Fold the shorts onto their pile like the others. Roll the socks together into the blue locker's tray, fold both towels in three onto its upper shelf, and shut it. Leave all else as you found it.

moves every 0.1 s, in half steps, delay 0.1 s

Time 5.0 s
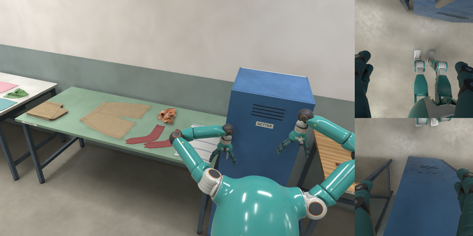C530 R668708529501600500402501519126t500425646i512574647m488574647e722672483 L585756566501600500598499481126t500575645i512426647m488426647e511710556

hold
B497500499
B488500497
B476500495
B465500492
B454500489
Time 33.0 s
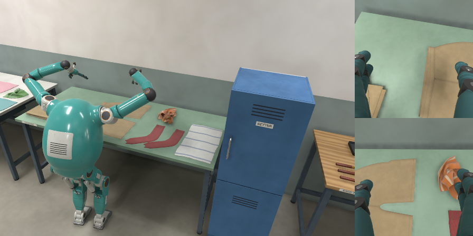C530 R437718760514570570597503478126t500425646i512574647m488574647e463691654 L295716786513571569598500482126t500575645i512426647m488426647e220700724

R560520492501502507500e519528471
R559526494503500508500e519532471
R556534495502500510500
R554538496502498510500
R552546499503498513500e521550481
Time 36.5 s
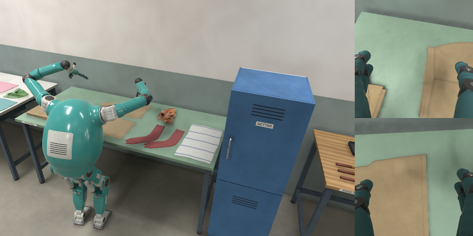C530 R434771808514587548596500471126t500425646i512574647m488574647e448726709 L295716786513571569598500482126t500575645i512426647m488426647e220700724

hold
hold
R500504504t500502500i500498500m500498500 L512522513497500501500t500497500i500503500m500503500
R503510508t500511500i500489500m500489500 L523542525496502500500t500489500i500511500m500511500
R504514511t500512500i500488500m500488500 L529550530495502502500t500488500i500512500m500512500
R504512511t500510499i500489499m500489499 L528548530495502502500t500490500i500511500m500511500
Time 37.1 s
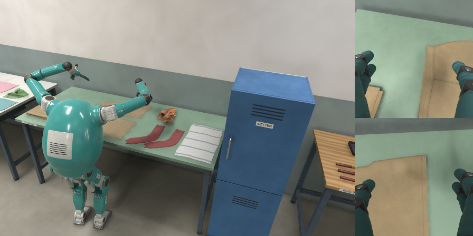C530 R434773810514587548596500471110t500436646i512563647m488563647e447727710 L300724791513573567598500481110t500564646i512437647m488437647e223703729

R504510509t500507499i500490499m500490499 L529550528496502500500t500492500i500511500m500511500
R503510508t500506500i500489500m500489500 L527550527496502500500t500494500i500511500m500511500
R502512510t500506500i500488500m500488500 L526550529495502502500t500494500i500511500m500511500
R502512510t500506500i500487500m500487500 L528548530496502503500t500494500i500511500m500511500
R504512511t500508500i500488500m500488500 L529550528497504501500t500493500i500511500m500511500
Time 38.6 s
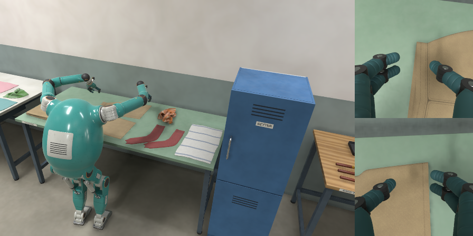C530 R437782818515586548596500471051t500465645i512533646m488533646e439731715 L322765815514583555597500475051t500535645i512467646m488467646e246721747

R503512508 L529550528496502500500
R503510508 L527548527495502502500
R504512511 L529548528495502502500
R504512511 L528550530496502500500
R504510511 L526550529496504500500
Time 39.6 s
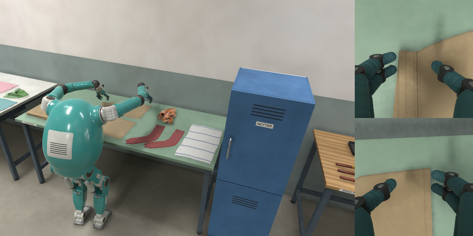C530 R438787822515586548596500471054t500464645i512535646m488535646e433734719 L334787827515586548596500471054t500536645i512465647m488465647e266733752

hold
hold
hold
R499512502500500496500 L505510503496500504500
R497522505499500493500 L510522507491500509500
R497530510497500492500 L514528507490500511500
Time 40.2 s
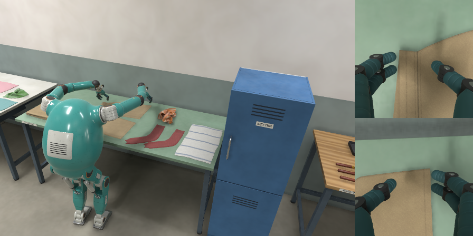C530 R438789822517586548596497471054t500464645i512535646m488535646e432735720 L335789827512589545596502471054t500536645i512465647m488465647e271733752

R496528512498500490500 L513526506491498509500
R497526510498500490500 L511526505491498509500
R496524507500500491500 L511526505491500509500
R497518505 L507518504495500506500
R502512501 L504510502
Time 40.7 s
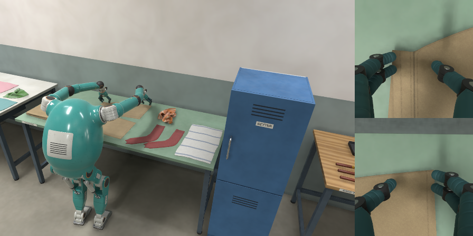C530 R437795824523585547595490472054t500464645i512535646m488535646e425737723 L337796829505592538596507471054t500536645i512465647m488465647e284735752

R500508500 L499508502
R498508499 L500508500
R498508499 L500508500
R500508500 L500508500
hold
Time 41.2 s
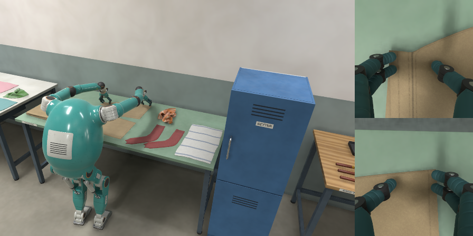C530 R437798824523585547595490472054t500464645i512535646m488535646e425738723 L338798829504592538596507472054t500536645i512465647m488465647e284736752

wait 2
Lm500499500
Lt500501500
R499502502 L500502500
R497504501 L500504500
R495506502 L500506500
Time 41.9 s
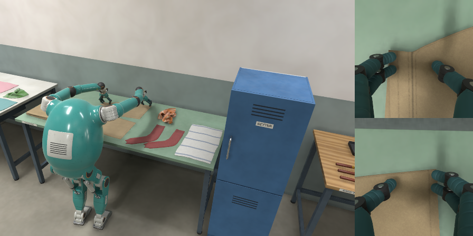C530 R437798825523585547595490472054t500464645i512535646m488535646e424739723 L338798829504592538596507472055t500537645i512465647m488464646e284736752

R497506501
R497504501498500499500
Lt500500501
hold
hold
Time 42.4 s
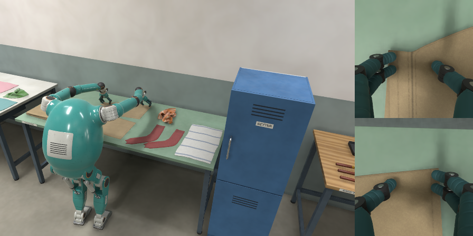C530 R436799825524585547595489472054t500464645i512535646m488535646e423739723 L338798829504592538596507472055t500536646i512465647m488464646e284736752

R499504502
R499506502 Lt500501500
hold
R502502501
Lm500500501
Rt500499501 Lt500501500
Rt500503501i500496501m500496501 Lt500496500i500504500m500504500
Rt500505500 Lt500495500i500505500m500505500
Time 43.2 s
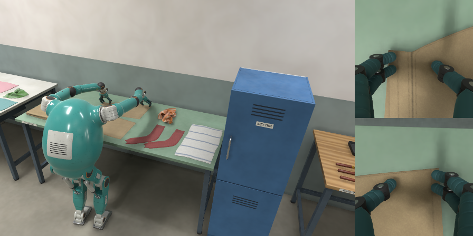C530 R436800825523585547595489472054t500464645i512535646m488535646e423739724 L338798829504592538596507472055t500537646i512465647m488464647e284736752

Rt500505500i500495500m500495500 Li500505500m500505500
Rt500505500i500495500m500495500 Lt500495500i500505500m500505500
Rt500505500i500495500m500495500 Lt500495500i500505500m500505500
Rt500505500i500495500m500495500 Lt500495500i500505500m500505500
Rt500506500i500495500m500495500 Lt500494500i500505500m500505500
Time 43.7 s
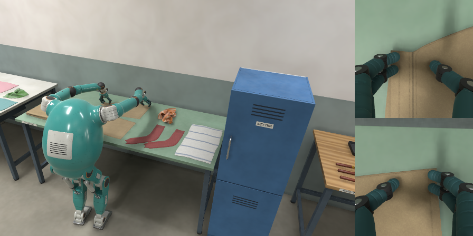C530 R436800825523585547595489472041t500470646i512527647m488528647e423739724 L338798829504592538596507472044t500533646i512473647m488469647e284736752

Rt500506500i500495500m500495500 Li500505500m500505500
Rt500506500i500495500m500495500 Lt500494500i500505500m500505500
Rt500506500i500495500m500495500 L497508501t500494499i500505500m500505500
Rt500506500i500495500m500495500 Lt500493499i500505500m500505500
Rt500506500i500495500m500495500 Lt500493499i500505500m500505500
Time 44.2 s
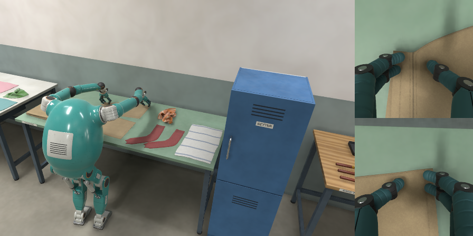C530 R437800825524585547595489472027t500478646i512521647m488523647e423739724 L338798829504592538596508472035t500528646i512479647m488472647e284736752

Rt500506500i500495500m500495500 Li500505500m500505500
Rt500506500i500495500m500495500 Lt500495500i500505500m500505500
Rt500506500i500495500m500495500 Lt500495500i500505500m500505500
Rt500506500i500495500m500495500 Lt500495500i500505500m500505500
Rt500506500i500495500m500495500 Lt500494500i500505500m500505500
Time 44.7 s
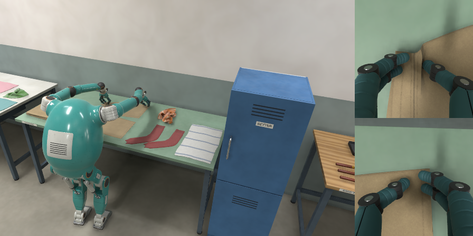C530 R437799825524585547595489472010t500488646i512513647m488517647e423739724 L337798829504592538596508472022t500521646i512487647m488476647e284736752

Rt500506500i500495500m500495500 Lt500494500i500505500m500499500
Rt500506500i500495500m500495500 Lt500493499i500505500m500499500
Rt500506500i500494500m500495500 Lt500493499i500505500
Rt500506500i500494500m500495500 Lt500493499i500506500
Ri500494500m500495500 Lt500494500i500506500
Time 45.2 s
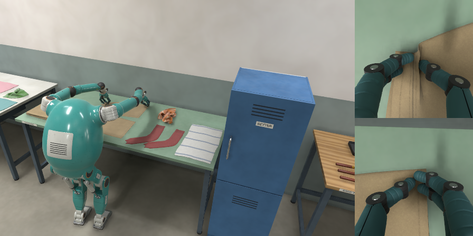C530 R437799825524585547595489472000t500495646i512506647m488511647e423739724 L338798829504592538596508472013t500515646i512493647m488475646e284736752

Rt500503499i500494499m500495500 Lt500494499i500506499m500499500
Rm500495500 Lt500493499i500505499
Rm500495500 Lt500492497i500506497m500504500
Rm500495500 Lt500482491i500515492m500513497
Rm500494500 Lt500472483i500524486m500522493
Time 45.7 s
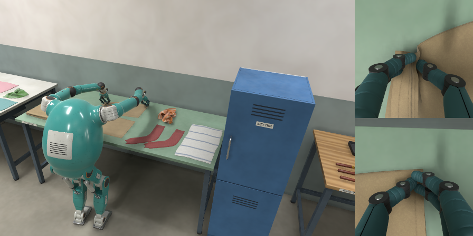C530 R437799825524585547595489472000t500496647i512504648m488506647e423739724 L338798829504592538596508472008t500511646i512496648m488475646e284736752

Ri500497499m500499500 Lt500471481i500525485m500522492
Rt500514493i500488495m500491496 Li500526485m500516494
Rt500525485i500480489m500483490 Lt500473483m500511496
Rt500531478i500474484m500477486
Rt500529480i500475485m500478487
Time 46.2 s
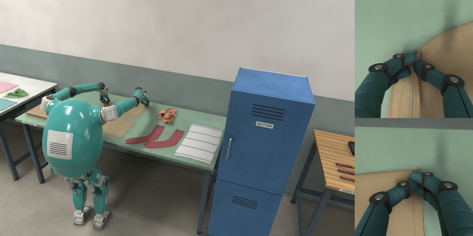C530 R437799825524585547595489472000t500501644i512501646m488503646e423739724 L337798829504592538596508472000t500507644i512496647m488489642e284737752

Rt500526481i500477486m500479488
Rt500522484i500481489m500482490
Ri500484490
hold
hold
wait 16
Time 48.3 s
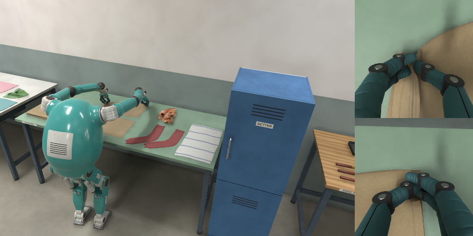C530 R436800825524585547595489472000t500506642i512495644m488499644e423739724 L337798829504592538596508472000t500507644i512496647m488489642e284737752

Rt500520485
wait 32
Rt500519486
hold
hold
hold
hold
hold
hold
hold
hold
hold
hold
hold
hold
hold
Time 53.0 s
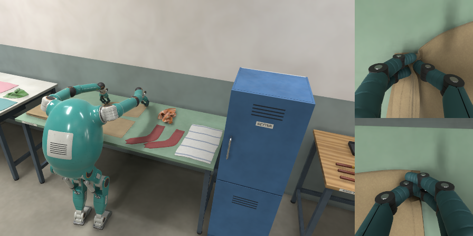C530 R436800825524585547595489472000t500508641i512495643m488498643e423739724 L337798829504592538596508472000t500507644i512496647m488489642e284737752

hold
Ri500484490
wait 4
Rt500514490i500489493m500489494
Rt500496499i500510501m500509501
Rt500468506i500535504m500526504
Rt500459505i500540503m500532503
Rt500459506m500535504
Rt500472502i500525501m500538500
Rt500476502i500484497m500492499
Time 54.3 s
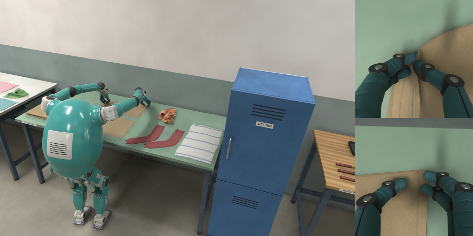C530 R436799825524585547595489472048t500468646i512534647m488533646e423739724 L337798829504592538596508472000t500507644i512496647m488489642e284736752

Rt500489503i500469494m500469494
Rt500507500i500463489m500457489
Rt500515497i500474491m500469490
Rt500501497i500531505m500530505
Rt500494498i500535509m500536509
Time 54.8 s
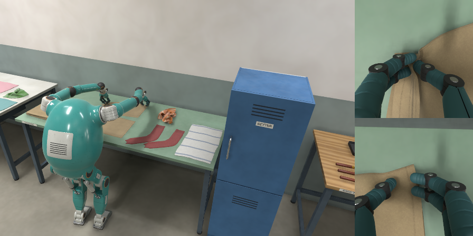C530 R436800825523585547595490472012t500469646i512498638m488497638e423739724 L337798829504592538596508472000t500507644i512496647m488489642e284737752

Rt500490498
Rt500492499i500516501m500518501
hold
Ri500505499m500505499
hold
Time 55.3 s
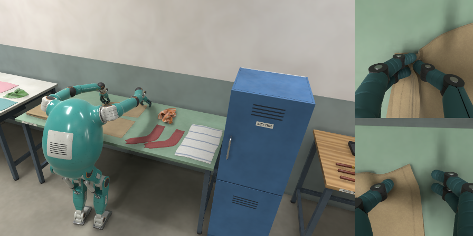C530 R436800825523585547595489472063t500458644i512538647m488538647e423739724 L337798829504592538596508472000t500507644i512496647m488489642e284736752

R499502502t500499501
Rt500500501
hold
Rt500501501
hold
Rt500504500i500496500m500496500
R499506502500500500500t500505500i500495500m500495500
R501508503t500505500i500495500
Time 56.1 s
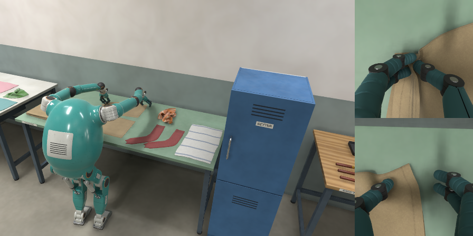C530 R436800825523585547595490472058t500461645i512536646m488536646e422739724 L337798829504592538596508472000t500507644i512496647m488489642e284736752

Rt500505500i500495500m500495500
Rt500505500i500495500m500495500
Rt500505500i500495500m500495500
R503506499499502497500t500505500i500495500m500495500
R503506499498502495500t500505500i500495500m500495500
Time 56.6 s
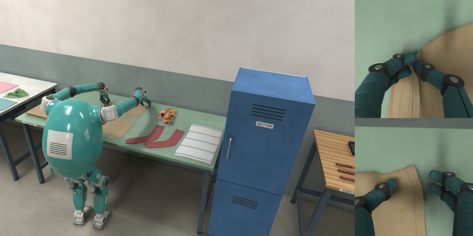C530 R436800825523585547595490472047t500466645i512530646m488531646e422739724 L337798829504592538596508472000t500507644i512496647m488489642e284737752

Rt500505500i500495500m500495500
R502506501497500496500t500505500i500495500m500495500
R502506501498500495500t500504500i500495500m500496500
R500506500498500495500t500504500i500495500m500496500
R503506499496500494500t500504500i500495500m500496500
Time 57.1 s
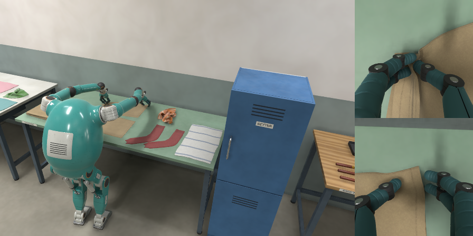C530 R436800825526585547595487472034t500473645i512523646m488524646e421739724 L337798829504592538596508472000t500507644i512496647m488489642e284737752

R503506499496500494500t500504500i500495500m500496500
R503508499496500494500t500504500i500495500m500496500
R503508499497500492500t500504500i500495500m500496500
R503508499497500492500i500495500m500496500
R503508499496502489500t500504500i500495500m500496500
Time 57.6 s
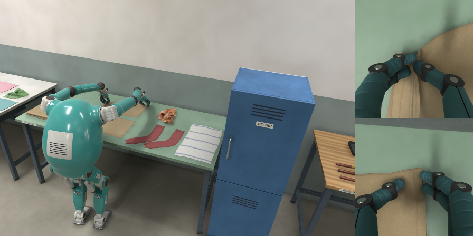C530 R436800825530584546594482472022t500478645i512515646m488518646e419739725 L337798829504592538596508472000t500507644i512496647m488489642e284737752

R503508499495502488500t500503501i500495500m500495500
R503508499495500488500t500503501i500495500
R504508500496500489500t500503501i500495500m500495500
Rt500504500i500495500m500495500
Rt500504500i500495500m500495500
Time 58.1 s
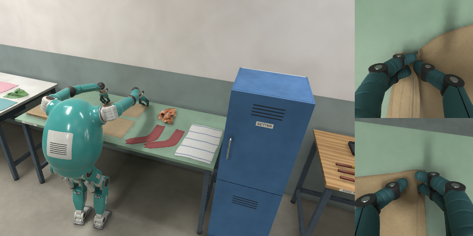C530 R435799826536582544593474473010t500483645i512509647m488512647e415739726 L337798829504592538596508472000t500507644i512496647m488489642e284737752

Rt500504500i500495500m500495500
Rt500504501i500495500m500495500
Rt500502501i500495500m500494500
Rt500498500m500494499
R505508498m500493499
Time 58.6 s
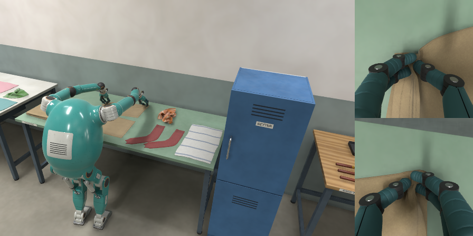C530 R435799825537582544592473473001t500487646i512502647m488507648e415739726 L337798829504592538596507472000t500507644i512496647m488489642e284737752

Rt500507498i500496498m500494498
Rt500519492i500488493m500487493
Rt500528485i500481488m500480488
Rt500526484i500480487m500478487
R498508499i500482489
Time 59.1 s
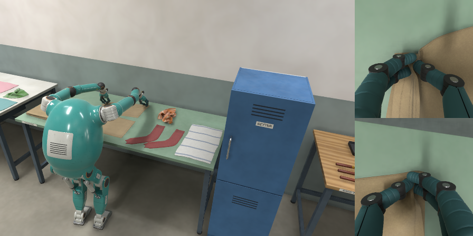C530 R436800825537582543592473472000t500492643i512496644m488503646e415739726 L338798829504592538596508472000t500507644i512496647m488489642e284737752

hold
Rt500523486
hold
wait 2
R498498499501500503500 L498498499499500497500
R497490496503500504500 L499488497502500496500
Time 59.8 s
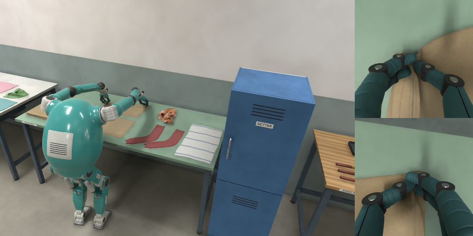C530 R436799825537582544592473472000t500494643i512496644m488503646e416739726 L337798829505592538596507472000t500507644i512496647m488489642e284736752

R500480496504500504500 L497482496503500495500
R501476494504500504500t500518490i500487492m500483490 L497480496503500495500i500527485
R501478494504498504500t500512494i500491495m500487493 L497482496503500495500
R501478494504498504500t500508497i500494498m500491496 L499482497
R500478496504500504500i500494497 L497482496502500496500
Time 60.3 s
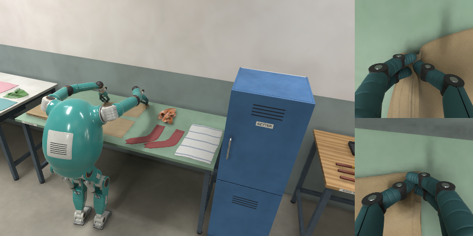C530 R436793823533582548594479472000t500493643i512497645m488504646e426736722 L337793828509591541596503472000t500506644i512496647m488490642e278734752

R500478496505500503500 L498480495503500495500
R498478495505498503500t500509496i500492496m500490495 L497482496503500495500
R501480494504498504500 L497484496503500495500
R500488496 L499490497
hold
